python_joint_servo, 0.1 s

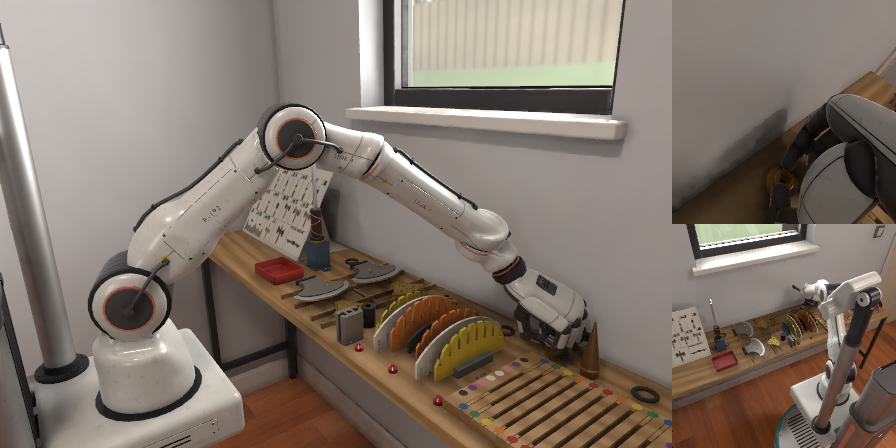R joints 18 43 84 -55 30 82, 784 -278 9, 21 9 -97, 43 -90 1, 8, tips 24 45 155, 25 86 157, 9 62 94, -14 58 84, -31 58 76. Torso joints 369. Base. Camera -50 -785 555, 51 81 -29, 84 -55 -4
arm.servo_j([0.308, 0.750, 1.458, -0.965, 0.523, 1.439])
arm.gripper.move(0.008)
arm.move_thumb(0.024, 0.045, 0.155)
arm.move_index(0.025, 0.086, 0.157)
arm.move_middle(0.009, 0.062, 0.094)
arm.move_ring(-0.014, 0.058, 0.084)
arm.move_little(-0.031, 0.058, 0.076)
torso.move(0.369)
base.move(0.000, 0.000, 0.000)

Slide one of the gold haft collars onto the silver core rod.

arm.servo_j([0.308, 0.733, 1.458, -0.944, 0.536, 1.408])
arm.gripper.move(0.000)
arm.move_thumb(0.025, 0.048, 0.153)
arm.move_index(0.026, 0.082, 0.155)
arm.move_ring(-0.014, 0.059, 0.084)
arm.move_little(-0.029, 0.057, 0.076)
